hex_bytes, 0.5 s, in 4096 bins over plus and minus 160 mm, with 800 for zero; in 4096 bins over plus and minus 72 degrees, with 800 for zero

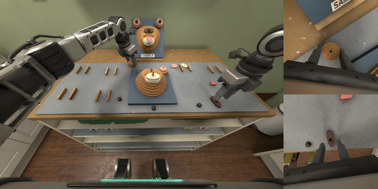R 323 297 239, 0 100 0, 98 0 18, 34. L -62 318 527, 20 96 22, 72 1 -69, 49. Base. Head 0 50. Camera 352, 0 77 64, 100 0 0

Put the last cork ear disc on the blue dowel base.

800800800800800800B0C7F793C60F7567FCA10A59800800800800800
